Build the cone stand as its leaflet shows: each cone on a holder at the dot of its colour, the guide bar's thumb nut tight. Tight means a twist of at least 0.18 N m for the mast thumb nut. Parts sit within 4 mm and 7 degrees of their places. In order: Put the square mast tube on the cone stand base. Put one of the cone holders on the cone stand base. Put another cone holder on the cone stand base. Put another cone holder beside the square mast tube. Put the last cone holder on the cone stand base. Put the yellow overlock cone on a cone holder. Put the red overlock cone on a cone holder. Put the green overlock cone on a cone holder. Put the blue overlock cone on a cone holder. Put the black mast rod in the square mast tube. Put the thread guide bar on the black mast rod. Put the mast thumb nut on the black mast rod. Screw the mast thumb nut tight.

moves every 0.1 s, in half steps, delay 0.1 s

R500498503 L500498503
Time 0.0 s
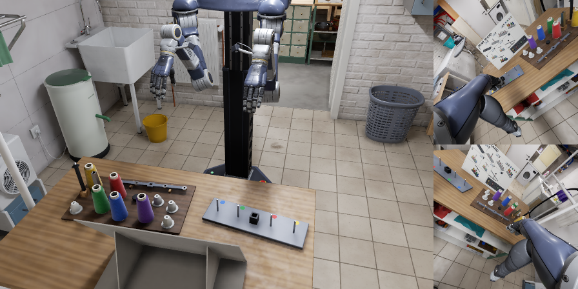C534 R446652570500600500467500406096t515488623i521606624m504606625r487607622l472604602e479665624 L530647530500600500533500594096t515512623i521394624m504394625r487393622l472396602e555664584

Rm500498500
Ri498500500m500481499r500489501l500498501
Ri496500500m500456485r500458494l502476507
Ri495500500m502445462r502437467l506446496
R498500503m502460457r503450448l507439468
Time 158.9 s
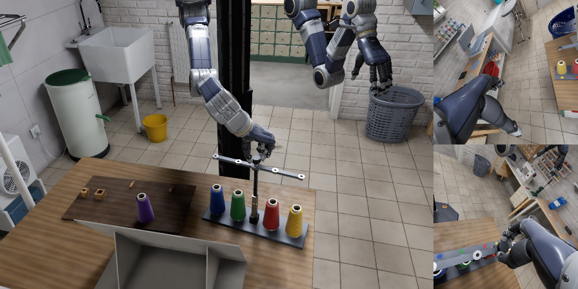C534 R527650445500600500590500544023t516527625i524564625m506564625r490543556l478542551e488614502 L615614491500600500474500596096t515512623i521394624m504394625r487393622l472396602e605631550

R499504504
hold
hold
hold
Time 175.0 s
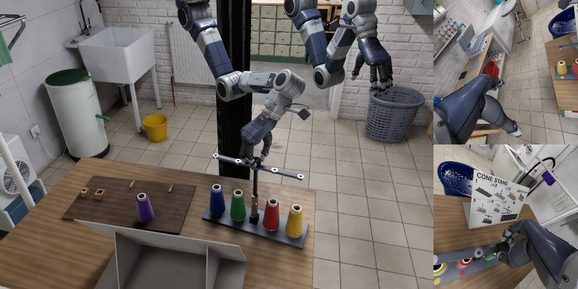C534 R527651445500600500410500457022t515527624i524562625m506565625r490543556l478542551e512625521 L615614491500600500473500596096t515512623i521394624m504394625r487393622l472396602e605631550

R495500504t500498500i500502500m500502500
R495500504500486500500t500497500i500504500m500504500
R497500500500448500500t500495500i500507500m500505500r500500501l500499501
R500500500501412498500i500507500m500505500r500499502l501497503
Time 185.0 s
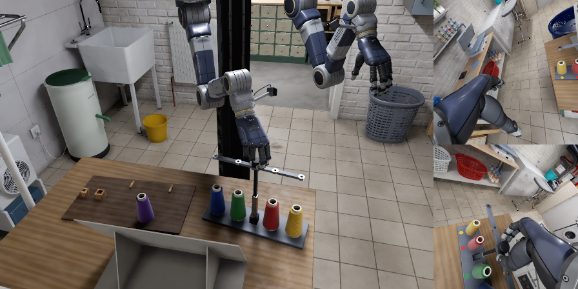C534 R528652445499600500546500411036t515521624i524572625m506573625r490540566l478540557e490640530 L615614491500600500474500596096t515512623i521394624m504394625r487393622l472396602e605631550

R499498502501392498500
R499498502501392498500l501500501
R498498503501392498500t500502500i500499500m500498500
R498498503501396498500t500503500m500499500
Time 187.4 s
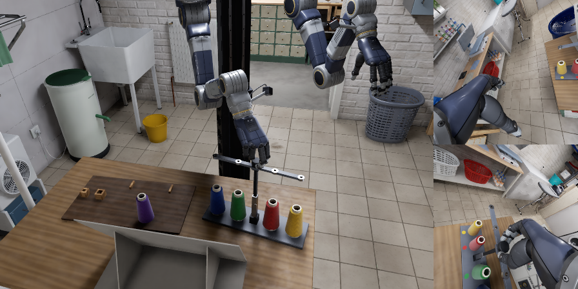C534 R527652445500600500534500406023t515528624i524565625m507566625r490540557l479541552e490640530 L615614491500600500473500596096t515512623i521394624m504394625r487393622l472396602e605631550

R499500502502606501500
R500500500500608503500
R499498502500608503500r500502499
R500498503502608501500
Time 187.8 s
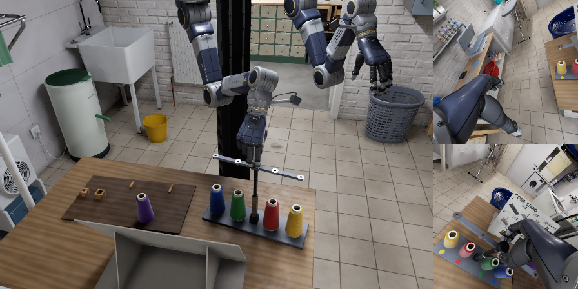C534 R527652445501600500456500410023t515528624i524565625m507566625r490541557l478542551e500637528 L615614491500600500473500596096t515512623i521394624m504394625r487393622l472396602e605631550

R499498504502606501500t502510498m499495499
R499498504502574501500t501504499i500498499m500498499r500499500
R498498503502530501500t500499500i500501500m500501500
Rt500498500i500502500m500502500
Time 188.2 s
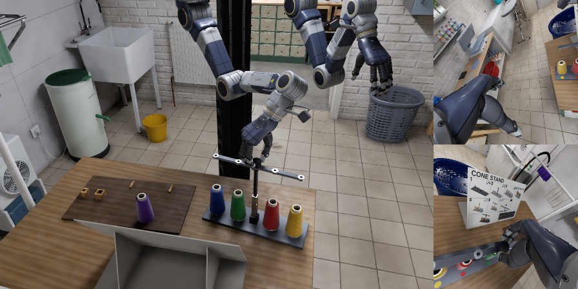C534 R527652445500600500408500460023t515527624i524565625m506566625r490543556l478542551e512624520 L615614491500600500473500596096t515512623i521394624m504394625r487393622l472396602e605631550

Rt500497500i500503500m500503500
R498498503500468500500t500496500i500504500m500504500
R499500502500426500500i500506500m500504500r500499503l500499501
R499500502500402500500m500503500r500499504l500498505
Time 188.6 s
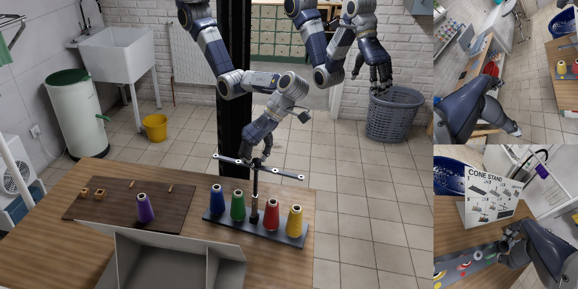C534 R527652445500600500411500454030t515524624i524568625m506569625r490542556l478542551e511626521 L615614491500600500474500596096t515512623i521394624m504394625r487393622l472396602e605631550

R498498503500394500500r499501505l500499504
R498498503500392500500t500499500m500501500r500499506l500499503
R499500502498392499500l500500502
R499500502498394499500r500499503
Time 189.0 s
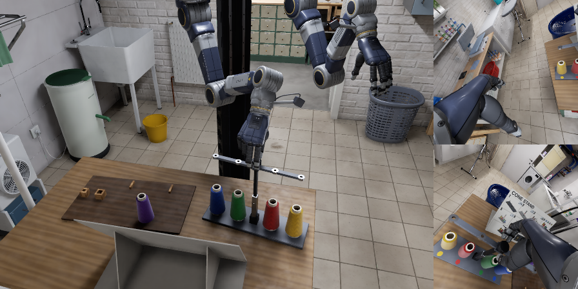C534 R527652445499600501468500405036t515522624i524573625m506572625r490541562l478540555e499637529 L615614491500600500474500596096t515512623i521394624m504394625r487393622l472396602e605631550

R499498502500394500500r500500502l501500502
R499498502501394498500
R499498502501394498500l500500502
R499498502500392497500l500500502
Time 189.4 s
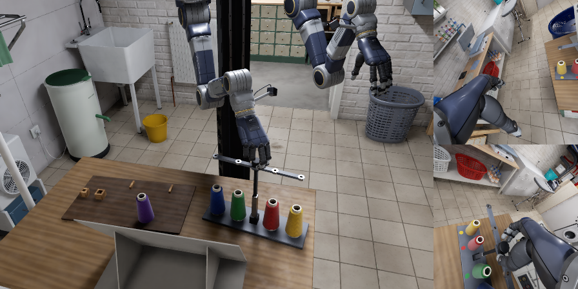C534 R528652445499600500546501411036t515521624i524573625m506572625r490540566l479540557e490640529 L615614491500600500474500596096t515512623i521394624m504394625r487393622l472396602e605631550

R499498502500392497500
R499500502501392498500
R499498502501392498500t500501500i500498500m500498500
R499496504501396498500t500503500
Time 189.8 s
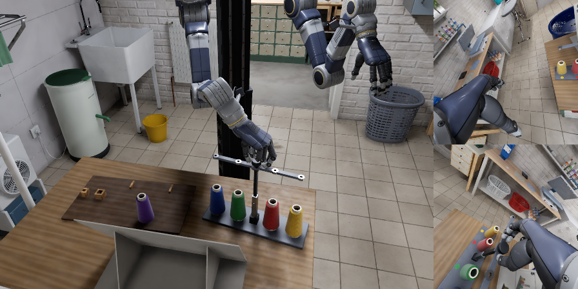C534 R528652445499600499596500472036t515521624i524573625m506572625r490540566l478540559e486632517 L615614491500600500473500596096t515512623i521394624m504394625r487393622l472396602e605631550

R499496504500400500500t500501500i500499500m500499500
R498498503500426500500t500504500i500495500m500495500
R498498503500466500500t500504500
R499498504i500495500m500495500
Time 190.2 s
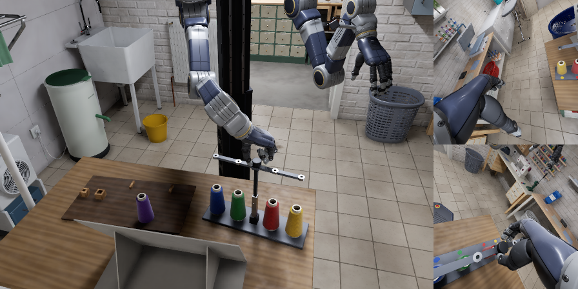C534 R528652445500600500591500540032t515524624i524570625m506570625r490540566l478540559e486615503 L615614491500600500473500596096t515512623i521394624m504394625r487393622l472396602e605631550

Rt500504500i500495500m500495500
Rt500499500i500495500m500495500
Rt500502500i499499500m500499500
Rt500508498i499499499m500499498r500500499l500500499
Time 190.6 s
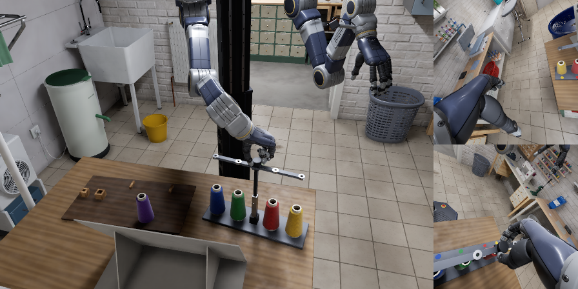C534 R528652445500600500590500544025t515525625i524565626m506564626r490540566l479540559e487614502 L615614491500600500474500596096t515512623i521394624m504394625r487393622l472396602e605631550

R499498504500510500500t501513497i499498499m500498498r500500497l500500497
R499498504500544500500t501513497i499495498m500496498l501500497
R499498502500580500500i499494498m500494498r500500497
R498498503500598500500r500500497l501501498
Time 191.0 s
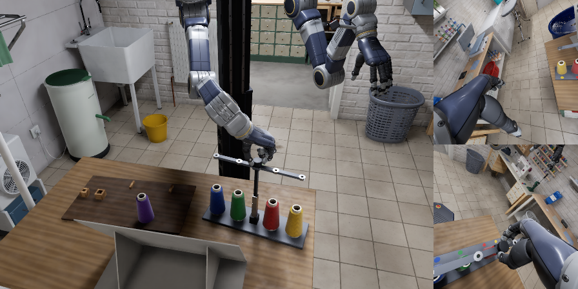C534 R528652445500600500595500530023t514527624i524565625m507565625r490540563l479540557e486618505 L615614491500600500474500596096t515512623i521394624m504394625r487393622l472396602e605631550

R498498503498604499500l500500498
R500498503500606500500r500500497l500500498
R500498503500606500500t503511497m499494498r500500497l500500498
R500498503500606500500
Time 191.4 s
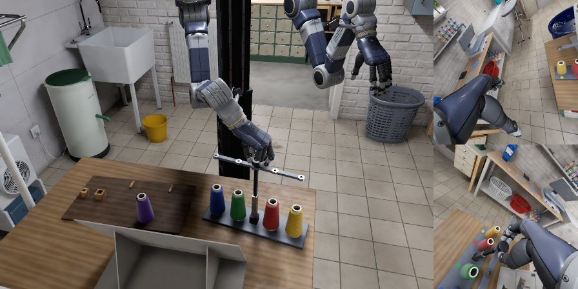C534 R527652445500600500590500456023t514527624i524565625m507565625r490540560l479540554e486634520 L615614491500600500474500596096t515512623i521394624m504394625r487393622l472396602e605631550

R500498503500606500500r500501498l500501498
R502498501500606500500
R500498503499606502500
R500498503500608503500r499501499l500501499
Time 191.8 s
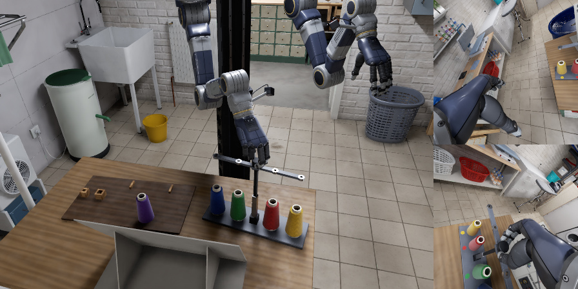C534 R527652445501600500531500405023t515527624i524565625m506565625r491541558l478541552e490640530 L615614491500600500473500596096t515512623i521394624m504394625r487393622l472396602e605631550

R502498501502608501500
R500498500502608501500
R499498502500608503500r500502499
R499498504500608503500
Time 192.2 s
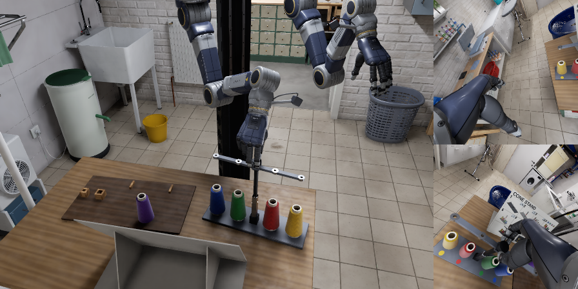C534 R527652445501600500452501412023t515527624i524565625m506564625r490541557l478542551e501636528 L615614491500600500473500596096t515512623i521394624m504394625r487393622l472396602e605631550

R499498504502602501500t501509498i500495499m500496499
R499498504502566501500t500503500i500498500m500498500r500499500
Rt500499500i500501500m500501500
Rt501498500i499502500m500502500
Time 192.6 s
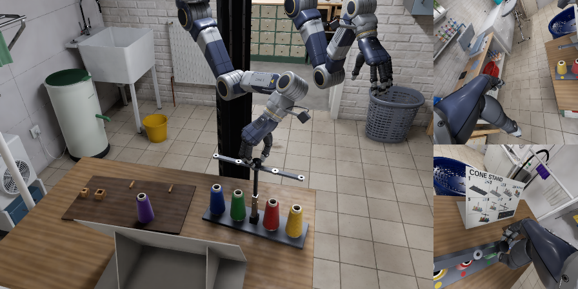C534 R527652445500600500408500462023t514527624i524565625m506565625r490543556l478542551e512624520 L615614491500600500473500596096t515512623i521394624m504394625r487393622l472396602e605631550

R498498503500494500500t501497500i500504500m500503500
R498498503500460500500t501496500i500504500m500504500
R497500500500420500500t500497500i500504500m500505500r500499504l500499501
R499500502500398500500i500503500l501498505
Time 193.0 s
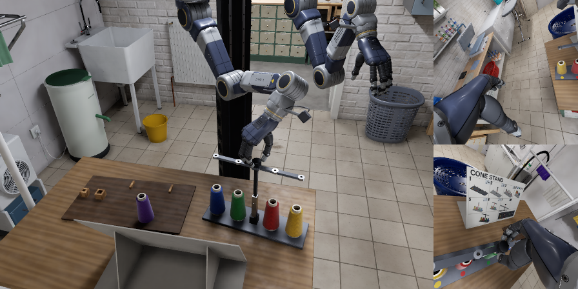C534 R527652445500600500412500452030t515523624i524569625m506568625r490542556l478542551e511626521 L615614491500600500474500596096t515512623i521394624m504394625r487393622l472396602e605631550

R498498503500394500500r500499507l500499504
R498498503500394500500m500501500l500499502
R499500502500394500500r500500504l501498503
R499500502498392499500r500500502l501499504
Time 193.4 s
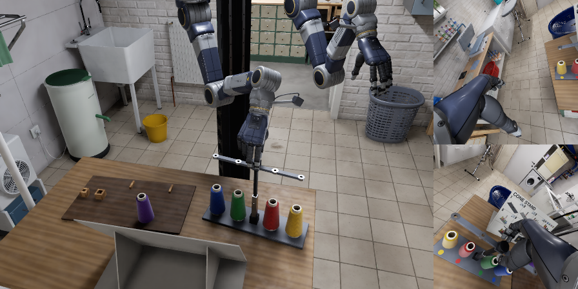C534 R527652445499600501472500404035t515522624i524572625m506572625r490540563l478540555e498638530 L615614491500600500474500596096t515512623i521394624m504394625r487393622l472396602e605631550

R499498502498392499500r500500502
R499498502501394498500
R499498502501394498500l500500501
R497498500501392498500
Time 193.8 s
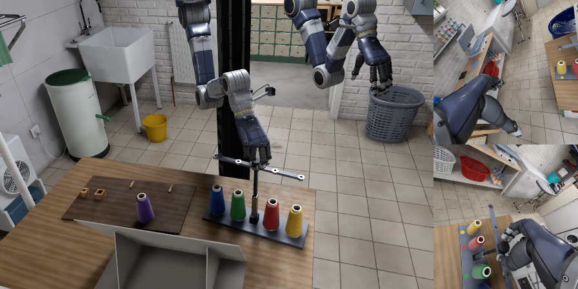C534 R528652445499600500550501413036t515522624i524572625m506572625r490540566l479539559e490640529 L615614491500600500474500596096t515512623i521394624m504394625r487393622l472396602e605631550

R499498502501392498500
R499498502501394498500
R499498502501394498500t500503500i500497500m500497500
R499498504501396498500t500504500i500498500m500498500
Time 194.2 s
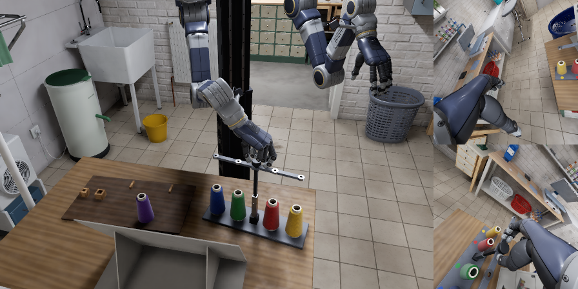C534 R528652445499600500597501475036t515522624i524572625m506572625r490540566l479539560e485631517 L615614491500600500473500596096t515512623i521394624m504394625r487393622l472396602e605631550

R499496504501402498500t500502500i500498500m500498500
R499496504501432498500t500504500i500495500m500495500
Rt500504500
Rt500504500i500495500m500495500
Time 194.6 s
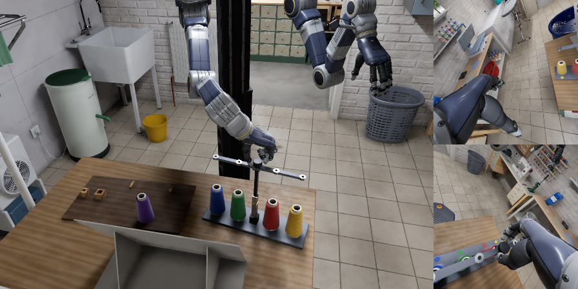C534 R528652445500600501591500542029t515525624i524569625m506569625r490540566l479539560e486614503 L615614491500600500473500596096t515512623i521394624m504394625r487393622l472396602e605631550

Rt500499500i500495500m500499500
Ri500495500
Rt500503499i500500499m500498499
Rt501510498i499499499m500496498r500500499l500500499
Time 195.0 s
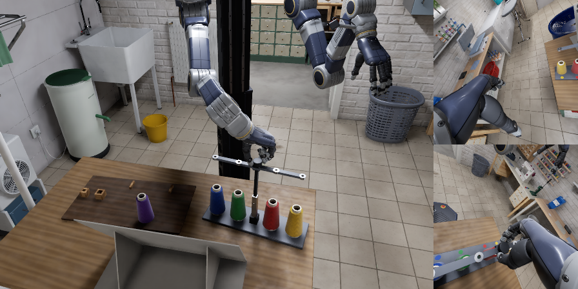C534 R528652446500600500590499543025t515525625i524563626m506566626r490540566l479539560e486614502 L615614491500600500474500596096t515512623i521394624m504394625r487393622l472396602e605631550

R499500502499510502500t501512497i499498499m500495498r500500497l501500497
R499498502499540502500t501512497i499496499m500494498
R498498503498568499500t501514497i499494499m500493498r500500497l501501497
R498498503498580499500t501515496i499493498m500492497r500500497l501500497
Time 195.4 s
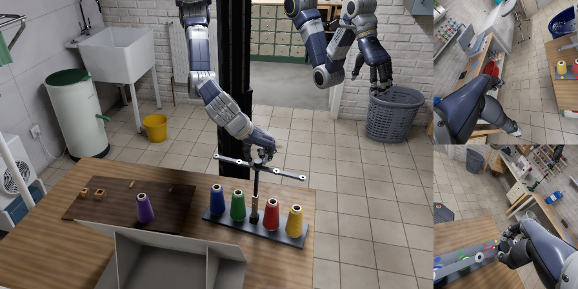C534 R528652445499600500595501531022t515527624i524564625m506566625r490540563l479539557e486618505 L615614491500600500474500596096t515512623i521394624m504394625r487393622l472396602e605631550

R498498503500582500500t502516496i499493498m500491497l500500498
R500500503500582500500t502517495i499492497m500490496r500500497l500500498
R502500501500582500500t503518495l500500498
R500500500500582500500r500501497l500501498
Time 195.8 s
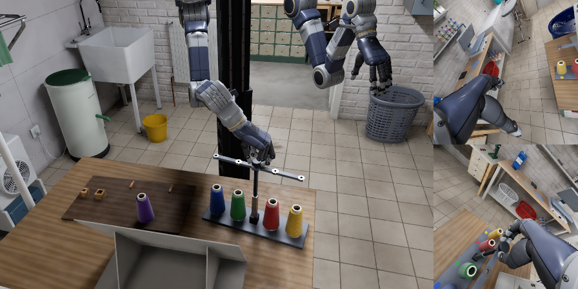C534 R527652445500600500596500471022t514528624i524563625m507566625r490540560l479539554e485632517 L615614491500600500473500596096t515512623i521394624m504394625r487393622l472396602e605631550

R499498502500582500500t504520494i498492498m499489496l500501498
R499498502502582501500t504521494
R499500502502582501500t505521494r499501498l500501499
R499500502500582500500t507521493
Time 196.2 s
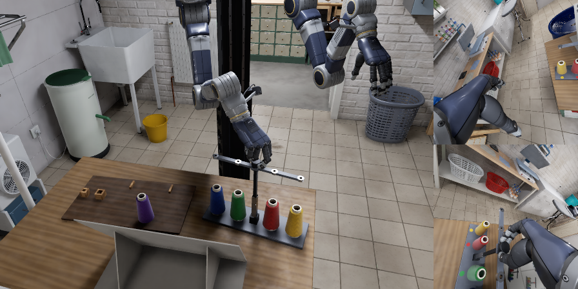C534 R527652445500600500561501421021t512528624i524562625m506566625r490541558l479540552e488639527 L615614491500600500473500596096t515512623i521394624m504394625r487393622l472396602e605631550

R496498502499572502500m499488495r500501499l500501499
R496498502499542502500
R497498500500516500500t510521494m499487495r500502499
hold
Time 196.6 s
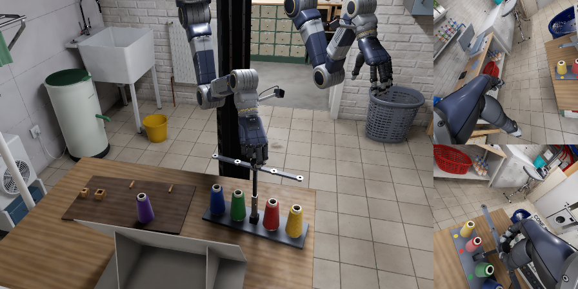C534 R528652445499600500518500402020t511528624i523561625m506567625r490542556l478542551e492640531 L615614491500600500473500596096t515512623i521394624m504394625r487393622l472396602e605631550

hold
R496500502500500500500t507514497i499496499m499491497
Rt502503500i500499500m500498500r500499500
Rt500499500i500501500m500501500
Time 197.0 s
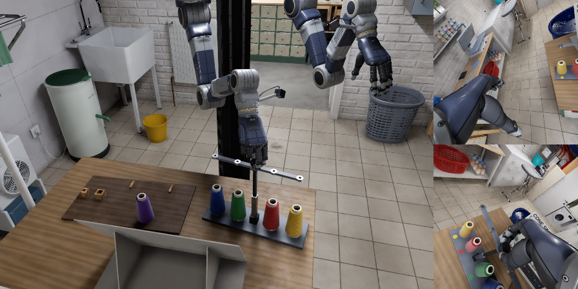C534 R528652445500600500517500401021t511528624i523561625m506566625r490543556l478542551e492640530 L615614491500600500474500596096t515512623i521394624m504394625r487393622l472396602e605631550

R496500502500496500500t500498500i500503500m500502500
R496500502500474500500t500497500i500504500m500503500
R498500503500450500500t501501500i500501500m500499500
R498498503500440500500t501498500i500503500m500502500r500500501
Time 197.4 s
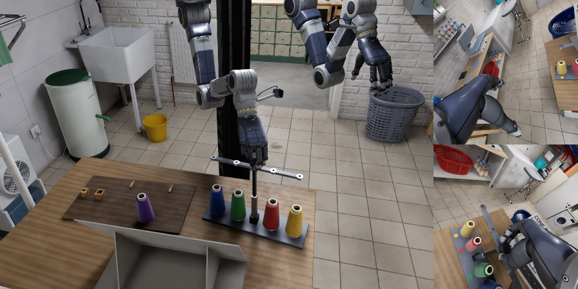C534 R527652445499600500525500403026t510525624i523563625m506569626r490542556l478542551e491640530 L615614491500600500474500596096t515512623i521394624m504394625r487393622l472396602e605631550

R498498503498442499500t504506500i500497500m500495499r500498510l501497509
R498498503500464497500t504507500m500494499
R499498502501488498500t503506500
R500498503t501506498i500499499m500498499
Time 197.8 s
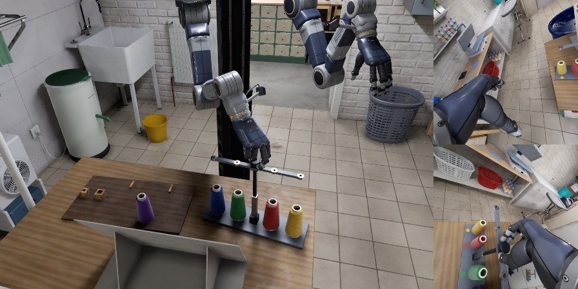C534 R527652445500600500559500419024t513527625i524564625m506567626r490540564l479539558e488639528 L615614491500600500474500596096t515512623i521394624m504394625r487393622l472396602e605631550

Rt501514496i499495498m500495498r500500498l500501498
Rt502522493i499491497m499491496r500500497l501500497
Rt502522493i498490497m499490496r500500497l501500497
Ri498489497m499489496r500500497l501500497
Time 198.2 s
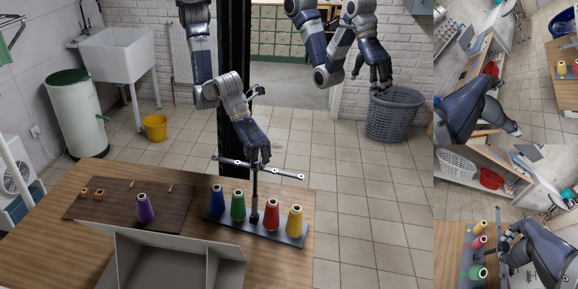C534 R527652445500600500560500420022t514528624i524564625m506567626r490540564l479539558e488639528 L615614491500600500473500596096t515512623i521394624m504394625r487393622l472396602e605631550

Rr500500497
Rr500500497l500500498
R499496502t502521493i499490497r500500497l500500498
hold
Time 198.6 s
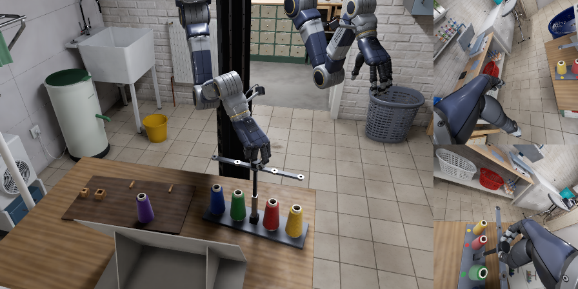C534 R527652445500600500560500420021t514529624i523563625m506566625r490540560l479539554e488639528 L615614491500600500474500596096t515512623i521394624m504394625r487393622l472396602e605631550

hold
Rt501521494r500501498l500501499
hold
R499498504500510500500
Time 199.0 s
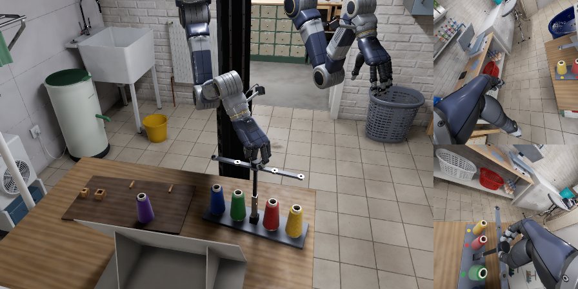C534 R527652445500600500560500420021t514529624i524563625m506567625r491540558l479539553e488639527 L615614491500600500473500596096t515512623i521394624m504394625r487393622l472396602e605631550

R499498504500526500500t502521493r499501499l500501499
R500498503499538502500
R500498503499542502500
R499498502500542500500m500488495r500502499l500501499
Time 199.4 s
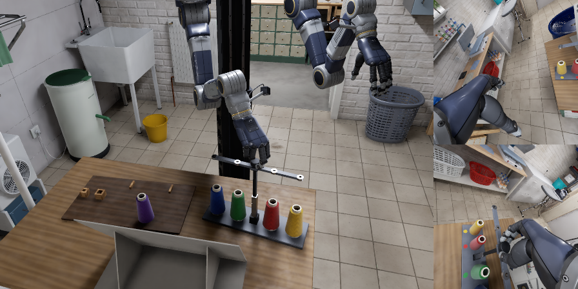C534 R527652445500600500545500411021t511529624i524562625m506567626r490542557l478541551e489640529 L615614491500600500473500596096t515512623i521394624m504394625r487393622l472396602e605631550

R499498502500542500500
R499498502499534502500t509521493
hold
R496496502500504500500t513521494i498494498
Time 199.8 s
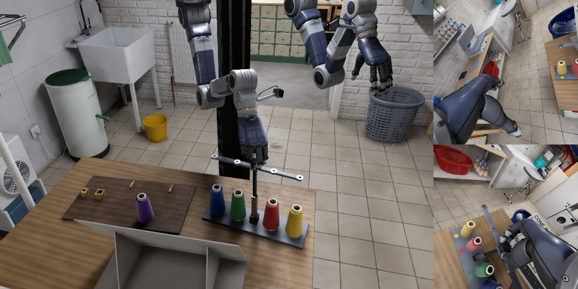C534 R527652445500600500518500402020t506529623i524560624m507568626r490543556l478542551e491640531 L615614491500600500473500596096t515512623i521394624m504394625r487393622l472396602e605631550

hold
hold
R496498502500486500500t514521494
R496498502500470500500
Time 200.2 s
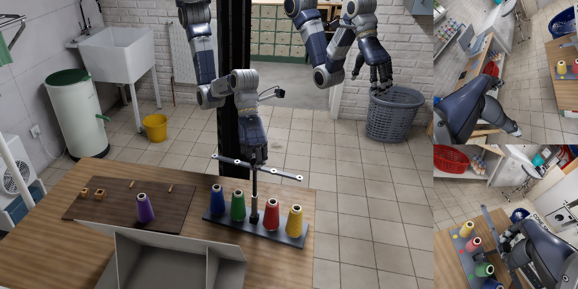C534 R527652445500600500517500401020t506529623i524560625m507567626r490543556l478542551e492640531 L615614491500600500473500596096t515512623i521394624m504394625r487393622l472396602e605631550

R496498502500464500500t514522493
R499498502500464500500
R499498502500464500500t511522493i498491497
R499498502501464498500
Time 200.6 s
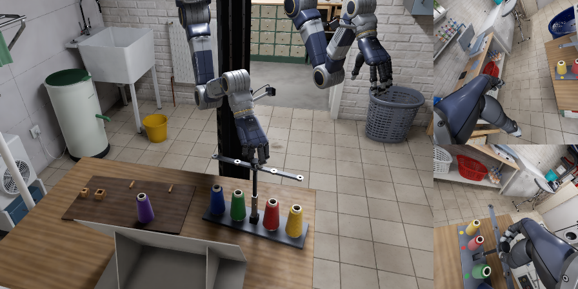C534 R527652445499600500541500409021t513529624i524563625m506567625r490543556l478542551e489640530 L615614491500600500474500596096t515512623i521394624m504394625r487393622l472396602e605631550

R499498502501464498500
R499498502498466499500t504522493m500490496
R499498502498478499500
R498498503500492500500t500517495i499492497m500493497
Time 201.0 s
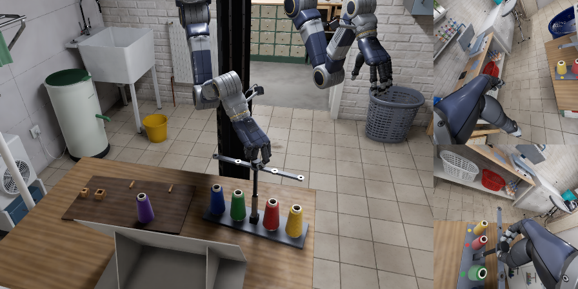C534 R527652445500600500564500423021t518528624i524563625m506565625r490543556l478542551e487639527 L615614491500600500474500596096t515512623i521394624m504394625r487393622l472396602e605631550

Rt500506499i500497499m500498499
Rt500499500i500501500m500501500
Rt500498500i500502500m500502500
Rt500497500i499503500m500503500
